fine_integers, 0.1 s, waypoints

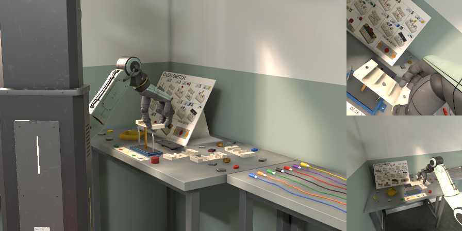R 375 -276 130, 3 -1 -100, 65 -76 3, 44, tips 20 25 148, 31 86 149, 7 90 150, -14 51 67. Base. Camera -1642 -491 545, 98 7 -19, 7 -100 0
37492,-27618,12974,29293,10750,350,4422,1974,2475,14838,3071,8588,14941,687,9024,14979,-1423,5137,6713,0,0,0

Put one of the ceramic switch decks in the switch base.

40522,-25190,12774,29291,10748,535,3014,2237,6682,13429,2813,6539,14343,718,6486,14132,-1426,5140,6705,123,0,0
